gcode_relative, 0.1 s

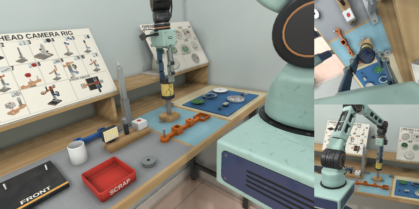R 563 -152 1046, 0 0 -100, 99 -13 0, 57. Base. Camera -57 391 1227, 74 -57 -35, -64 -77 -9

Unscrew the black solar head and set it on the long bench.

G91 G1 X0.0 Y0.0 Z0.0 A0.0 B-0.1 C12.0 S48.8
